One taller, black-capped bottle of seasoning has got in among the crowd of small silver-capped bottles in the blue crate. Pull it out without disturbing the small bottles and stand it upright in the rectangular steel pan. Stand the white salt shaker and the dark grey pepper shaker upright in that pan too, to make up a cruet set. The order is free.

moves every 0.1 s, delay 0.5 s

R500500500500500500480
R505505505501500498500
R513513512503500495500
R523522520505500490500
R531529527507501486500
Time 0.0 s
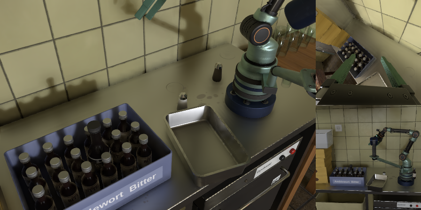C540 R491582440438577484526539588080

R535533531507501484500
R536534533507502484500
R537534534505503483500
R538534535504504482500
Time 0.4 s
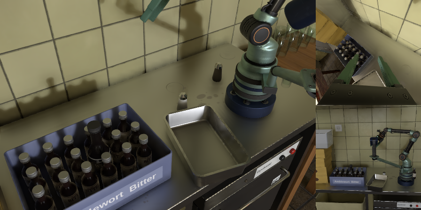C540 R495586443442580486528535589060

R538534534503505482500
R538534534502506482500
R537533534500508483500
R537532533499510483500
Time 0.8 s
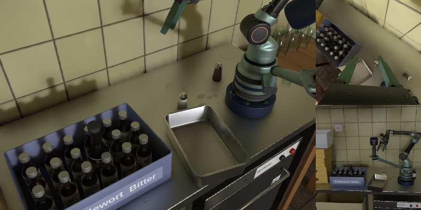C540 R510600456462592496537519591060

R536530531497511484500
R533528528496512485500
R531527525495514487500
R529526522494515489500
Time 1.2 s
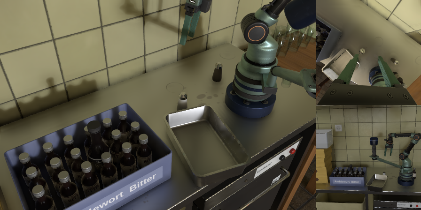C540 R527615470487599501547505588060

R526524519494515490500
R524522517493516491500
R522521517494517493500
R521521517494517494500
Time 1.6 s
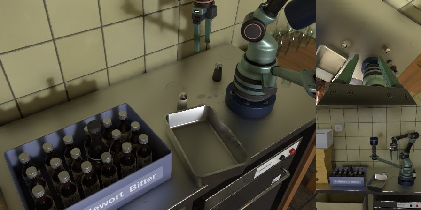C540 R542627483510599496561497579060

R518519516495516496500
R515515515497514498500
R509514510499510499500
R502515504
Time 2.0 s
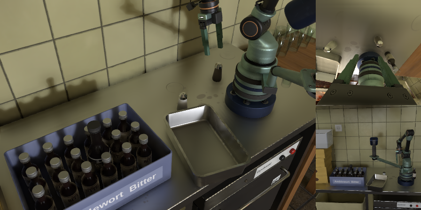C540 R555637492521596481577495563060

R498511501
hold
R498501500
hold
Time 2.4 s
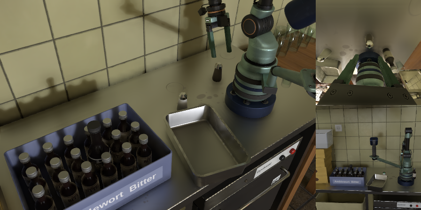C540 R563644499520593470589495545060

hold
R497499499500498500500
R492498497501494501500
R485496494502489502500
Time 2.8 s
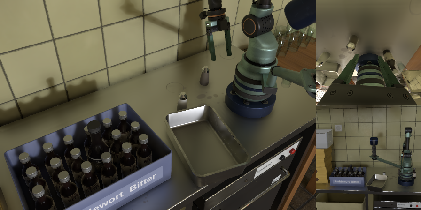C540 R563648499520593469590495543060

R480495491503486503500
R478494491503485503500
R480495493502487503500
R487500496501491502500
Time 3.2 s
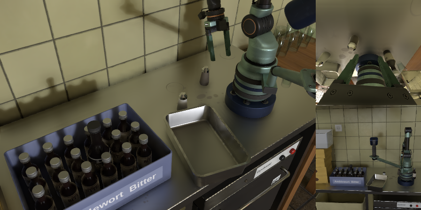C540 R562648499521593470589495545060

R496508499
R500510501
hold
R501501501
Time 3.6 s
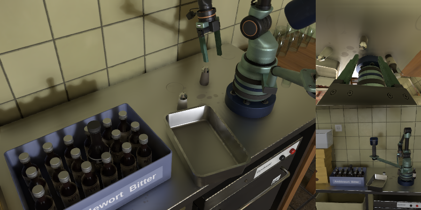C540 R553646495523595479578495562060

hold
hold
R498506499500499500500
R495516497500497500500
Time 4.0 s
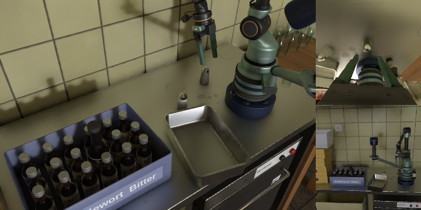C540 R551648494523595481574495567060

R495526497500496500500
R497532499
R499530500
R500523500501500501500
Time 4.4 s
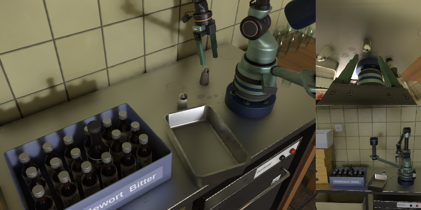C540 R551649494523596481574496567060

R500513500
hold
R500501501
hold
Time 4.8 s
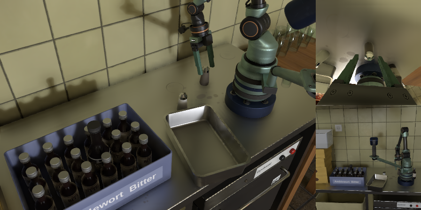C540 R549660493524595481572495570060

R500500500500500500460
R499499500500500500460
R500500500500500500460
R500500500500500500460
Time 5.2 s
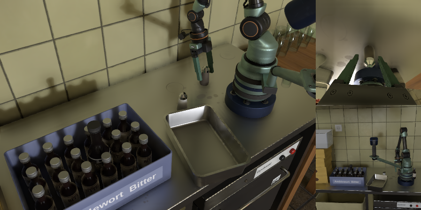C540 R549665493523596482572496570060

R500500500500500500490
R500494499500500500490
R500483499500500500490
R499471496500497500500
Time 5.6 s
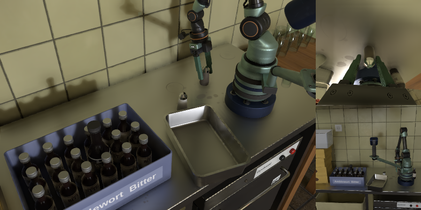C540 R549665493523596482572496570033

R497460490500493500500
R495462481500489499500
R493473475499484499500
R493483473499481499500
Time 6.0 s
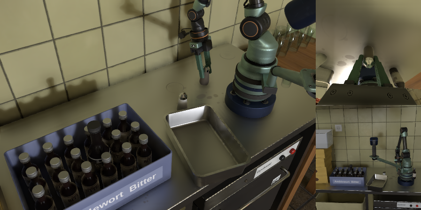C540 R549663493523596482572496570032

R493489474499481500500
R493493475499481500500
R493496475499481500500
R493497475499481500500
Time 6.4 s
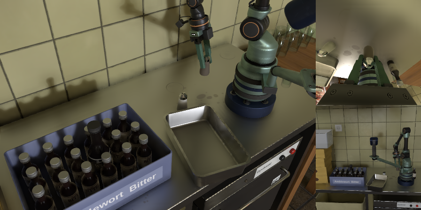C540 R547648487525596486563495578032

R493497474499480500500
R494496473499480500500
R495496472499481500500
R495496472499481500500
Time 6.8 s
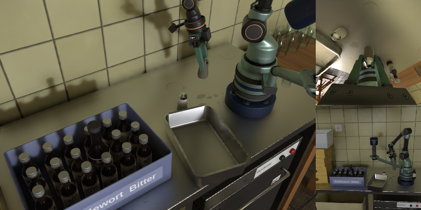C540 R544644474529596494538495592032

R496496471499481500500
R498496470499481500500
R499496468499481500500
R499496467500480499500
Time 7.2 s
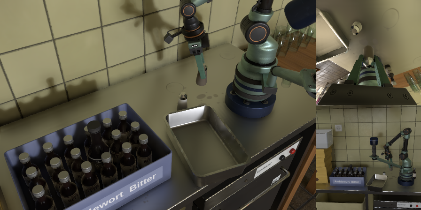C540 R541642462529596502509495599032

R500497465500480499500
R501498462499481500500
R500499459499481500500
R498503459499483500500
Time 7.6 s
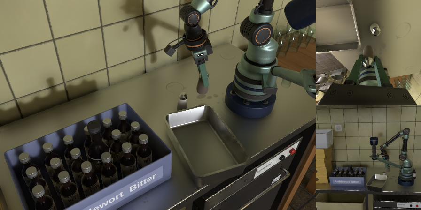C540 R540640448527596510481495598032

R497508462499486500500
R496512474499491500500
R496514489
R497511498499499500500
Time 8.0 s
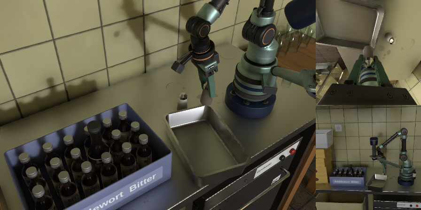C540 R542639431523596518454495588032

R500506500
R500502500500500500500
R500500500
hold
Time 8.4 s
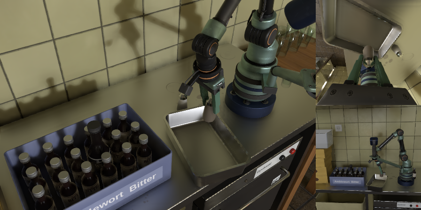C540 R541642417520596521439495579032

R500505500
R500514499
R500525500
R500533500
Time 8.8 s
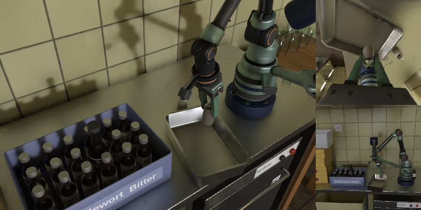C540 R541644417520596521439496579032

R500534500
R500528500
R500520500
R500513500
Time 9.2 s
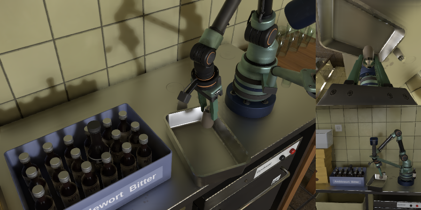C540 R541648417520596521439496579032

R500507499
hold
hold
R500501500500500500518
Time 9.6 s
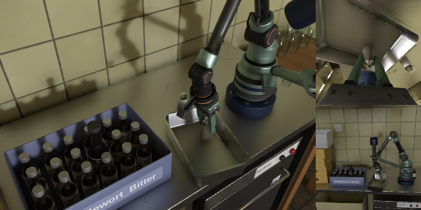C540 R541662417520596521439496579032

hold
hold
hold
hold
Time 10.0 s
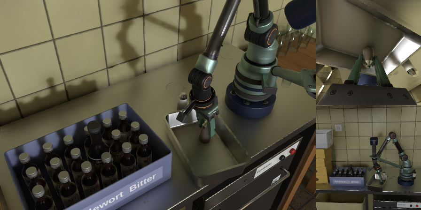C540 R541664417520596521438496579032

hold
R500488500
R500473500
R500460504499501501500
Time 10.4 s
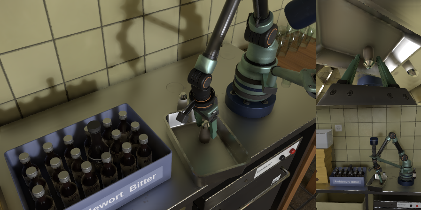C540 R541664417520596521438496579050

R500454510498503502500
R500460522497508503500
R499473534496512505510
R495487537495515506500
R491496534495517507500
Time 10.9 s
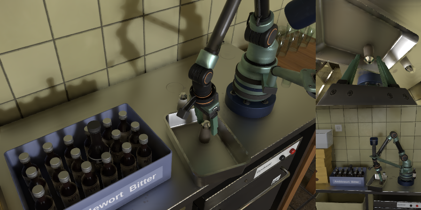C540 R541659417520596521438496579050

R485500530496517507500
R480501526496517508500
R476503525497518507500
R474505526498518506500
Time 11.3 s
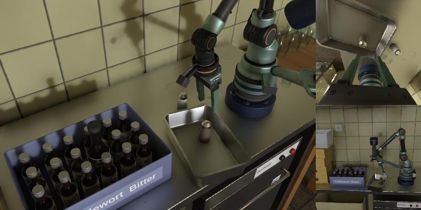C540 R540643426517598514447497585050

R476508527498516505500
R483511525499513503500
R491514515500508501500
R496514505500503501500
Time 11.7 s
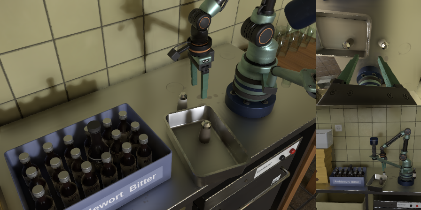C540 R533642440508600504470499595060

R499509501
R500503500
hold
hold
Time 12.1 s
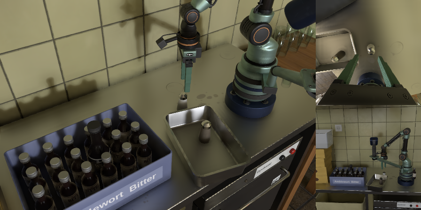C540 R524645451502600500493500600060

R500511500
R500522501
R501530502500501500500
R501532502
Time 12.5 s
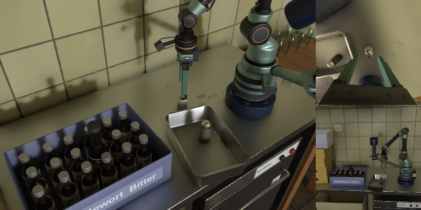C540 R523649453501600500496500600060

R501527501
R500518500
R500509500
hold
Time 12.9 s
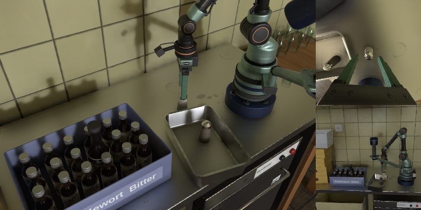C540 R523655453501600500496500600060

hold
hold
R500500500500500500460
R500500500500500500460
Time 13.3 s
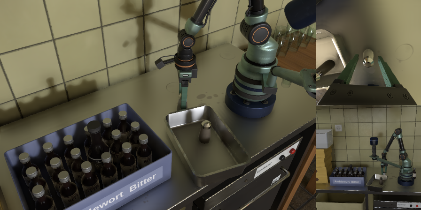C540 R524665453501600500497500600060

R500500500500500500460
R500500500500500500460
R500500500500500500468
hold
R500495500
R500487500
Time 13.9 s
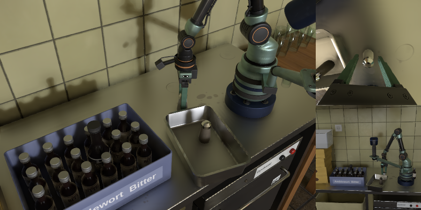C540 R524665453501600500497500600055

R500476498
R500464496500498500500
R500460487500494500500
R501463476500489499500
R502470466500486499500
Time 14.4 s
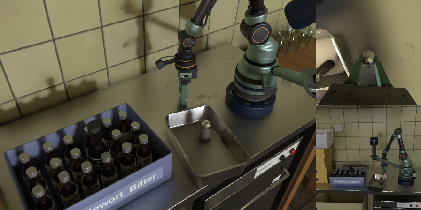C540 R524665453501600500497500600032

R501478460500484500500
R501485457500483500500
R501491454500483500500
R500498456500485500500
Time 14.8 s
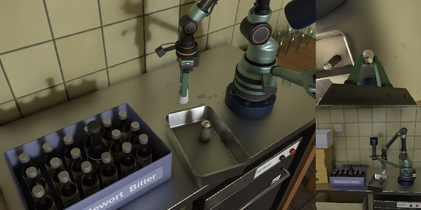C540 R524651451500600500493500600032

R500504462500487500500
R500509474500491500500
R500513487
R500512497
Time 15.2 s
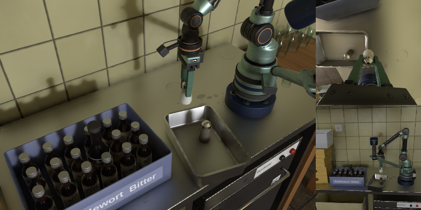C540 R524641434501600500470500595032

R500506500
hold
hold
hold
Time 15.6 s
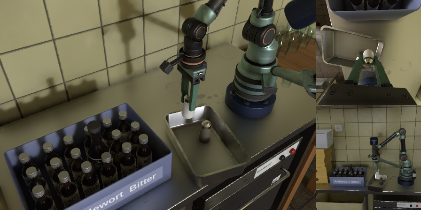C540 R525641419501600501453500588032

R500509500
R500519500
R500529500
R500534500
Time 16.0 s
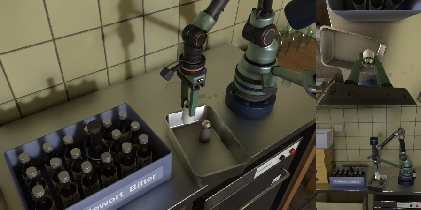C540 R524644418501600501452500588032

R500532500
R500525500
R500517500
R500511500
hold
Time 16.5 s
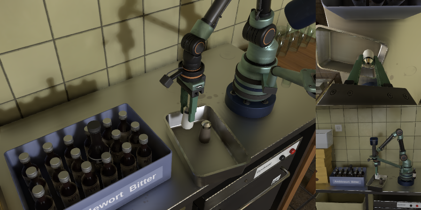C540 R524652418501600501452500588032

R499501500
hold
R500501500
R500501500500500500518
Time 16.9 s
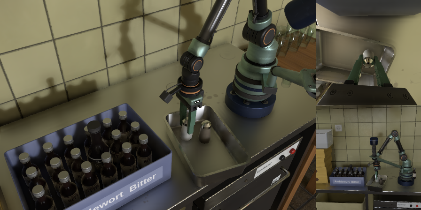C540 R525663418501600501452500588032

hold
hold
hold
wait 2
R500489500
